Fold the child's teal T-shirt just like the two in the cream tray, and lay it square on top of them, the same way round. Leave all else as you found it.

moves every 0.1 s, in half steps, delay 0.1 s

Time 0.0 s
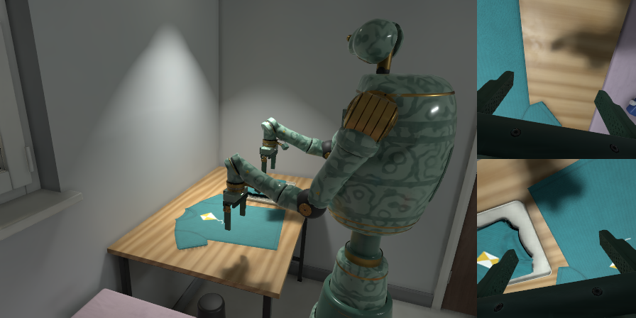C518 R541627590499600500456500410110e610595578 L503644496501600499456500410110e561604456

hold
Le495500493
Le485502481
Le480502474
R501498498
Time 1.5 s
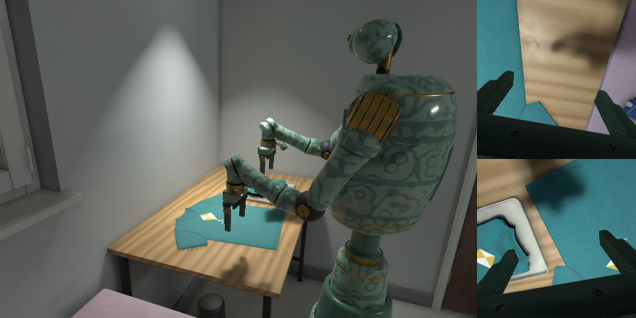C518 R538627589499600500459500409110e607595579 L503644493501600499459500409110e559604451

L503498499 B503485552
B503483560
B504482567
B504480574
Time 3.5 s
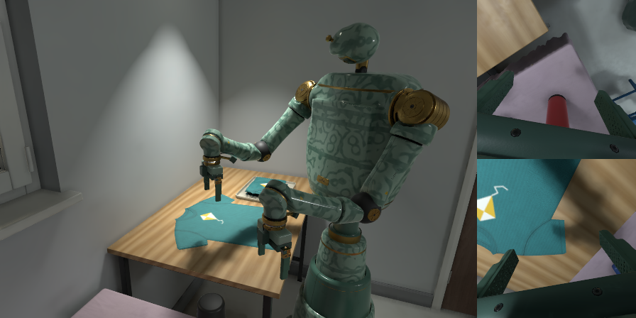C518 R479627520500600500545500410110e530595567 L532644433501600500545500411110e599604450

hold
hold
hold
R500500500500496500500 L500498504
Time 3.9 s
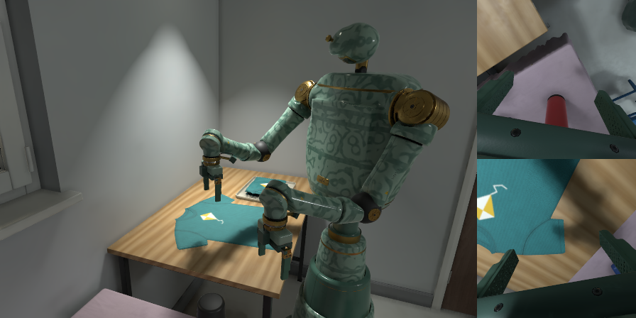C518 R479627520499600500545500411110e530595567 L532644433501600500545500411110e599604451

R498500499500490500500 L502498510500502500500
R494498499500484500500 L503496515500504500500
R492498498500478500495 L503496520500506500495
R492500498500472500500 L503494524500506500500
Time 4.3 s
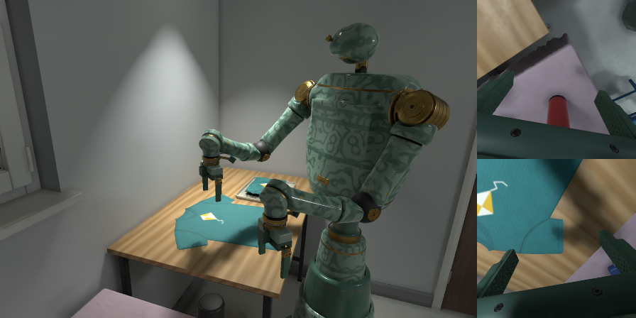C518 R478627520500600499550500414110e530595567 L532644435501600500544500410110e600604452

R490500497500468500500 L503492529500508500493
R490500497500468500500 L504492531500508500500
R489498495500468500495e496496491 L504494531500508500497e504502509
R489500495500466500500e498500486 L504494531500508500500e505502503
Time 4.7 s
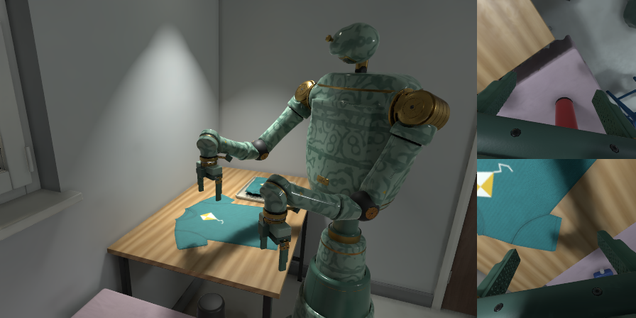C518 R476627519500600500568500427105e528593567 L532643440501600500539500408103e600605456

R489500495500466500500e500500487 L505492530500508500500e504502500
R490500497500466500500e497498492 L505492530500508500500e505502498
R490498497499466502495e496496491 L502494530500508500495e505502494
R488498496499466502500e497498487 L503494533500508500500e504502502
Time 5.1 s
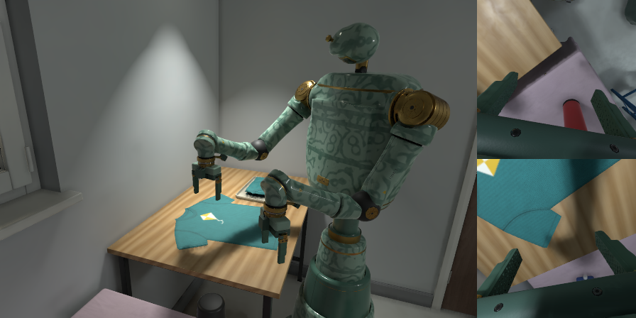C518 R474627518500600500582500443100e527592564 L533641446501600500534499406100e601605456

R489500495500466500500e498498486 L504492531500508500500e502500510
R491500495500466500500e498498486 L504492531500508500500e501500507
R490500497500468500495e498498486 L504494531502508501495e501500498
R490500497500466500500e497496489 L504494531502508501500e502500501
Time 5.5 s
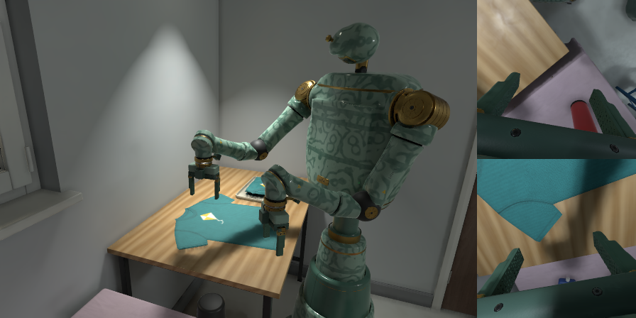C518 R472627517500600500594500465095e527592562 L534640453501600499529499404095e602606457

R488500496500466500500e494494490 L505494530501508498500e499500502
R488498496500466500500e497496489 L504492531500508500500e497500505
R490500497500468500495e498498486 L504492531500508500495e498500504
R490500497500466500500e499498484 L504492531500508500500e499498506
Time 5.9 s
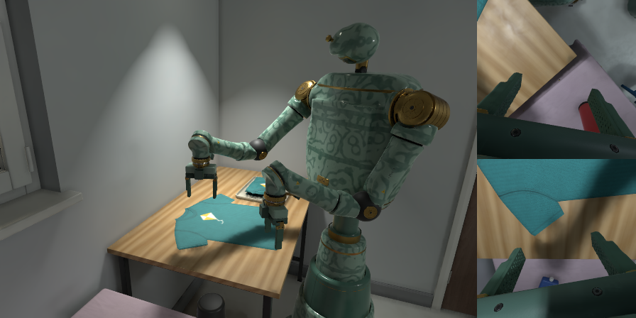C518 R469627517500600499600500492090e526591559 L534639460501600499522499403090e602606457

R489498495500466500500e499496484 L504494531500508500500e497498501
R489498495499466502500 L504494531502508501500e496498494
R488500496499466502495 L502494530500508500495e495498488
R490500497500466500500e497496487 L504492531500508500500e494498499
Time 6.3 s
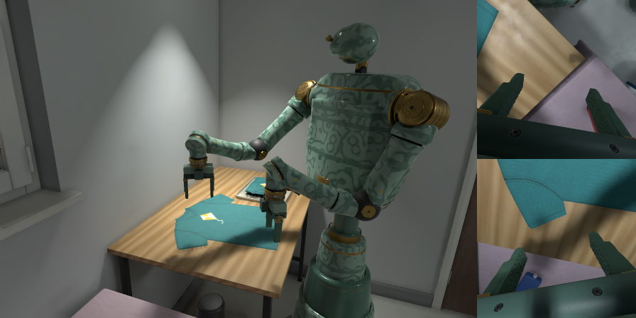C518 R467627516500600499599500514085e525590556 L535638466500600499517499402085e602606457

R490500497500468500500e499496479 L505492530500508500500e495498509
R489500495500466500500e498494486 L505492530502508501500e495498504
R488498496500466500495e495492488 L504492531500508500495e491496495
R490498497500466500500e497494487 L504494531500508500500e490496497
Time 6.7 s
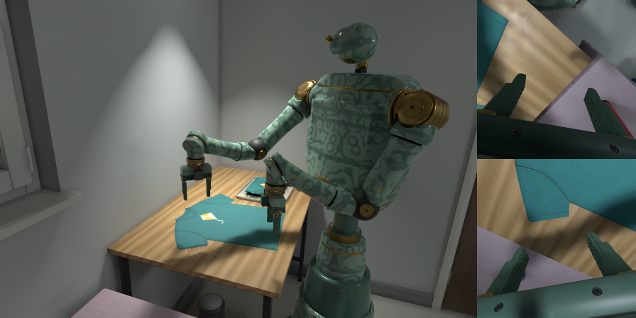C518 R465628515500600499591500541080e524589554 L536636473500600500511500401080e601605457

R490500497500466500500e498494486 L504494531501508498500e491494495
R488500496499466502500e497492489 L504494531503508499500e488494489
R488500496499468502495e497492489 L503492529500508500495e486492484
R491500495500466500500e494492490 L504492531500508500500e482492482
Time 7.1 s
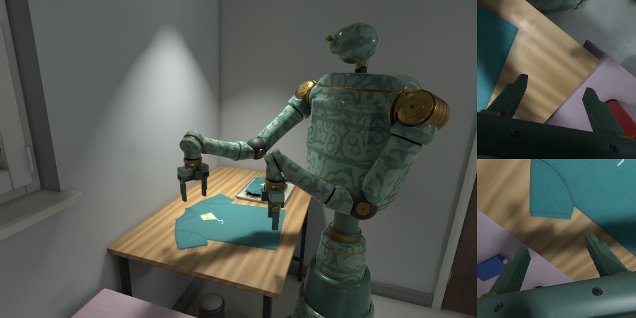C518 R463628514501600500580500560075e524587551 L536635479501600500506500400075e599604456

R491500495500466500500e495492488 L504492531500508500500e481490481
R488498496500466500500e496492487 L504494531500508500500e481488481
R488498496500466500495e497490485 L504494531500508500495e478486482
R490500497500466500500e497490489 L504494531502508501500e477484484
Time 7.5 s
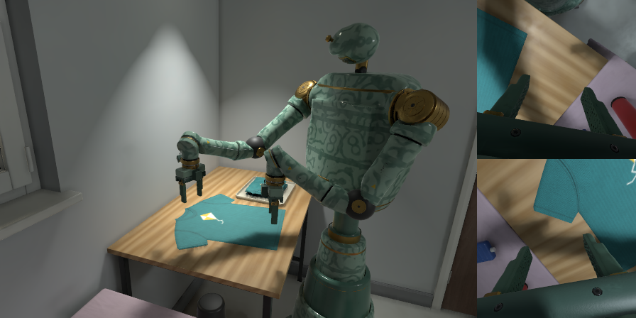C518 R460628513501600499561500579070e523585548 L537633486500600499499499400070e595602452

R490500497499466502500e497492489 L504492531503508499500e477482484
R488498496499466502500 L505492530501508498500e475482487
R489498495500466500495 L504492531500508500495e474482489
R488500496502468501500 L504492531500508500500e473480491
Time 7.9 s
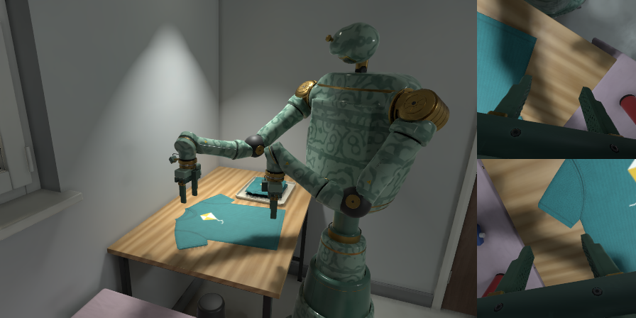C518 R458628512500600499539501592065e522583546 L537632492501600500493500400065e590599449

R488500496500468500500e496490487 L504492531500508500500e472478493
R490500497500466500500e498490486 L504494531502508501500e474478493
R490500497500466500495e497490487 L504494531502508501495e475478496
R488498496499466502500 L505492530500508500500
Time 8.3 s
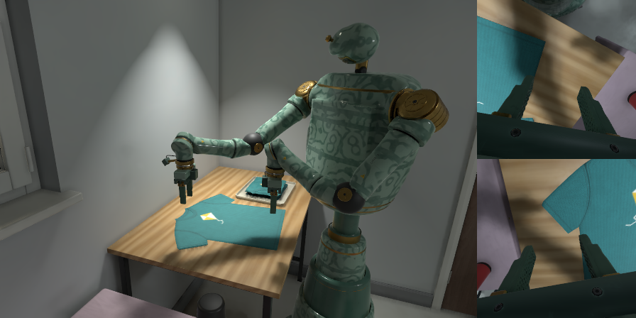C518 R455628512501600500516500599060e520580544 L538631499500600499488499401060e584594447

R491500495500466500500 L504492531501508498500
R490498497500466500500 L504492531500508500500
R488498496500468500496e496484487 L504492531500508500496
R490500497500472500500 L502494526500508500500
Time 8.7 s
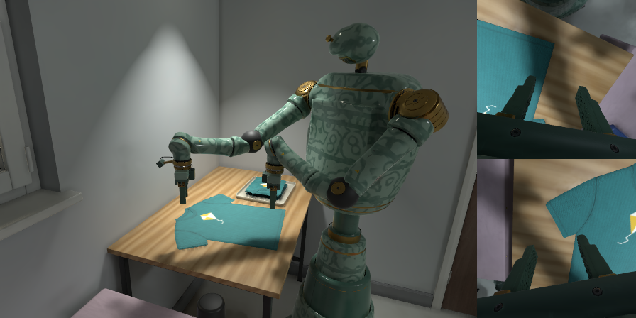C518 R453628511500600500491500600055e518577542 L539629505500600500482500402055e581592450

R493500496500476500500 L502494521500506500500e488490510
R495500497499482502500 L502496517502504501500e491490504
R496498498499486502500 L503496513502504501500
hold
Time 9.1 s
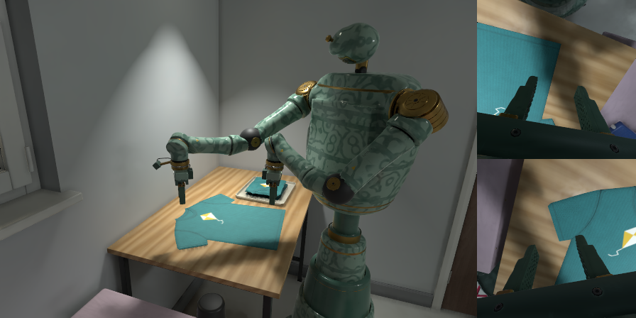C518 R451628510500600500473500596051e517575541 L539628510500600500478500403051e579590453

hold
L500500500
hold
R502500501 L502500501
R502506501e501508494 L502506501e486494488
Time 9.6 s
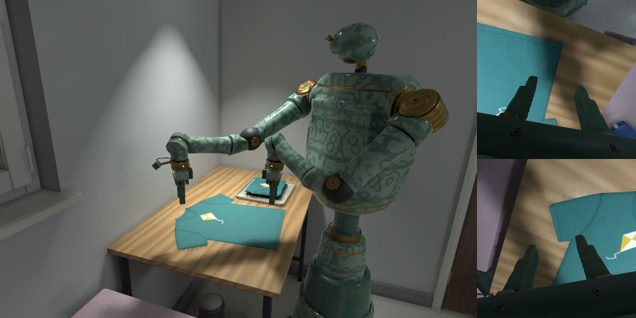C518 R451628510500600500470500595051e517574541 L539628511500600500476500403051e579590453

R500518500e500520496 L502518501e472492476
R501534498e499538497 L501532498e465498473
R500546500e498548499 L501544498e466506474
R500552500501500498500e498548499 L500552500501500498500e472512479
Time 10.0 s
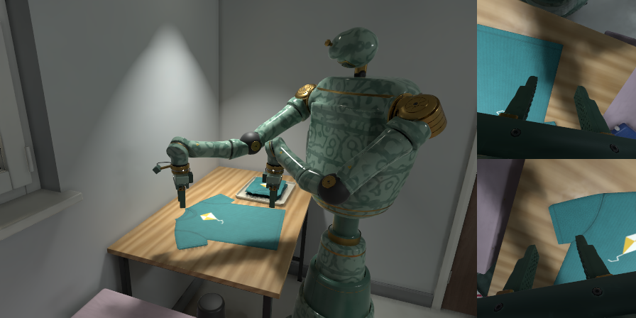C518 R451633510500600500470500595051e517579540 L539633511500600500476500403051e575589449

R502550501e498550499 L500550500e474518485
R502546501e499556502 L500544500e478522486
R500544500e499556502 L500542500e479522489
R500544500e499556502 L502546501e479524489
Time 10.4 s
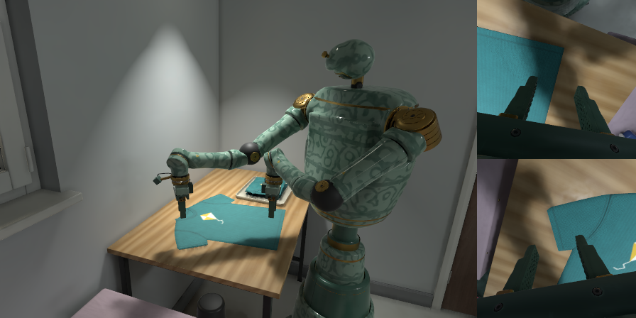C518 R451644510500600500470500595051e517589540 L539644511500600500477500403051e569593446

R500542500e498556504 L503544499e480524490
R500542500e498556504 L501542498e480524492
R502542501e498556504 L500542500e480524492
R502540501e498558504 L502540501e479524494
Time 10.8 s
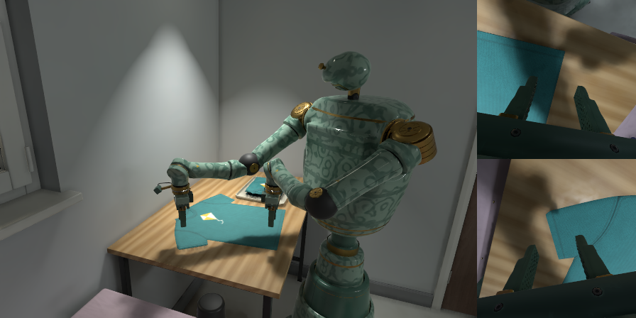C518 R451652510500600500470500595051e517601540 L539652511500600500476500403051e565598443

R500540500e498556504 L502540501e477522493
R500544500e498556504 L500542500e476518494
R500540500e497556505 L500542500e473514495
R500530500e495556509 L500532500e471508494
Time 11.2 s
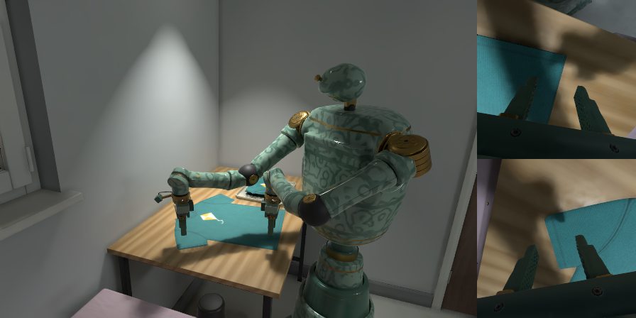C518 R451662510500600500470500595051e516613541 L539662511500600500477500403051e560602442

R502516501e495544509 L500518500e473494495
R503504499499500502500 Le480484499
hold
hold
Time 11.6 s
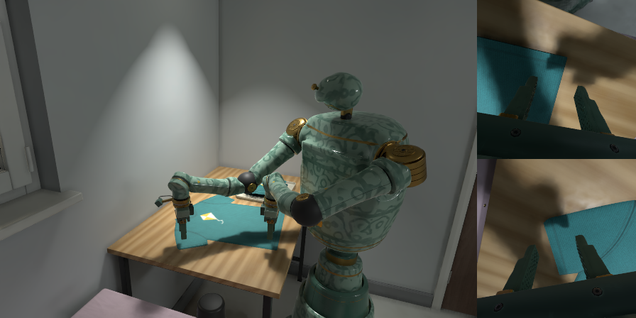C518 R451665510499600500470500595051e515622542 L539665511500600500476500403051e555602441

R502502501 L503502499
hold
R500502500
R500504500 L504504502499500502500
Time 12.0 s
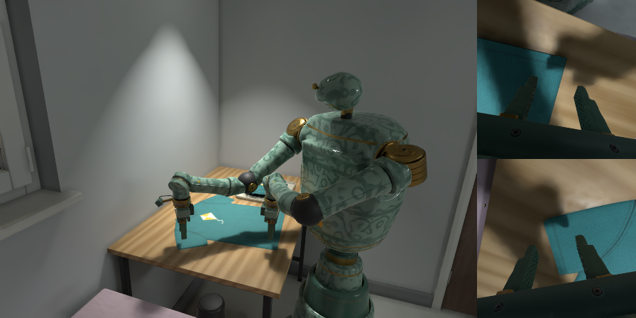C518 R451665510500600500470500595051e515622542 L539666511500600500477500403051e555601441

R498510499 L505510503
R498516499501498498500 L508516502
R498520499 L508520502
R497524501500498500500 L508524502
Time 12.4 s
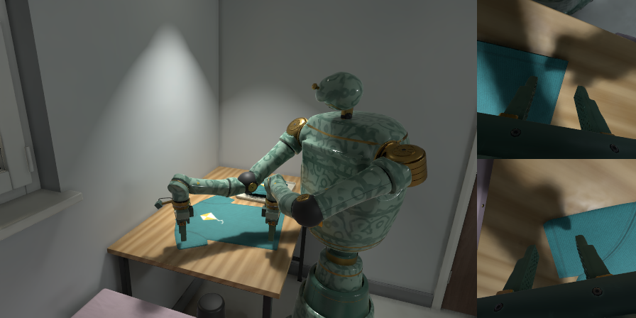C518 R450668510500600500469500595051e515622541 L540668511500600500477500403051e555602441

R497530501 L508528502
R499532502500498500500 L506530501
R500530500 L504530500
R501524498 L502526501
